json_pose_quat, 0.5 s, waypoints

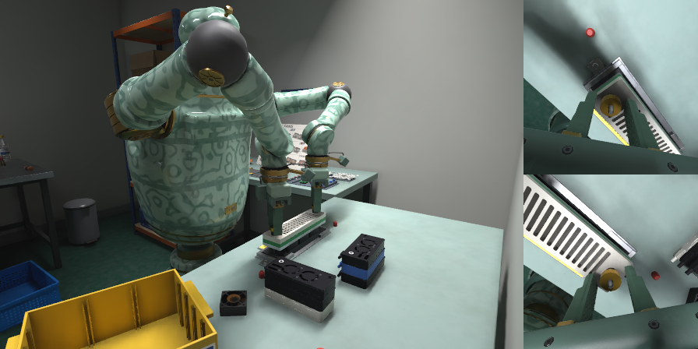R 340 -68 887, 0 1 -100, 71 -71 0, 37. L 371 134 887, 0 -1 -100, 51 -86 1, 37. Base. Camera 671 -682 1179, -50 84 -22, 86 51 -1
{"right": {"position": [0.340, -0.068, 0.887], "rotation": [0.002, -0.924, -0.383, -0.002], "gripper": 0.037}, "left": {"position": [0.371, 0.134, 0.887], "rotation": [0.006, 0.965, 0.263, 0.000], "gripper": 0.037}, "base": [0.000, 0.000, 0.000]}

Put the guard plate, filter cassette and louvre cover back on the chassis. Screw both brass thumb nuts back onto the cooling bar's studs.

{"right": {"rotation": [-0.001, -0.931, -0.364, -0.003], "gripper": 0.012}, "left": {"position": [0.371, 0.134, 0.888], "rotation": [0.006, 0.970, 0.244, -0.001], "gripper": 0.012}}
